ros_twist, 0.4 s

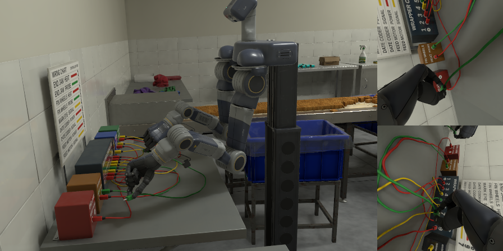R 485 -13 104, 63 -32 -71, 45 90 0, 2, tips 16 34 124, 17 58 125, 7 45 62, -10 43 56, -22 42 51. L 520 435 100, 44 61 -66, -72 68 15, 2, tips 15 -34 124, 16 -58 125, 7 -45 63, -10 -43 56, -22 -42 51. Base. Camera 406 1492 589, -7 -97 -25, -100 8 -5

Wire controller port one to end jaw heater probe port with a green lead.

right_twist: {linear: {x: 0.091, y: 0.188, z: -0.021}, angular: {x: -0.01, y: 0.00, z: 0.42}}
right_gripper: {position: 0.000}
right_thumb: {thumb_x: 0.000, thumb_y: 0.000, thumb_z: 0.000}
right_index: {index_x: 0.000, index_y: 0.000, index_z: 0.000}
right_middle: {middle_x: 0.000, middle_y: 0.000, middle_z: 0.000}
right_ring: {ring_x: 0.000, ring_y: 0.000, ring_z: 0.000}
right_little: {little_x: 0.000, little_y: 0.000, little_z: 0.000}
left_twist: {linear: {x: 0.057, y: -0.001, z: -0.020}, angular: {x: 0.12, y: 0.10, z: -0.71}}
left_gripper: {position: 0.000}
left_thumb: {thumb_x: 0.000, thumb_y: 0.000, thumb_z: 0.000}
left_index: {index_x: 0.000, index_y: 0.000, index_z: 0.000}
left_middle: {middle_x: 0.000, middle_y: 0.000, middle_z: 0.000}
left_ring: {ring_x: 0.000, ring_y: 0.000, ring_z: 0.000}
left_little: {little_x: 0.000, little_y: 0.000, little_z: 0.000}
cmd_vel: {linear: {x: 0.000, y: 0.000}, angular: {z: 0.000}}
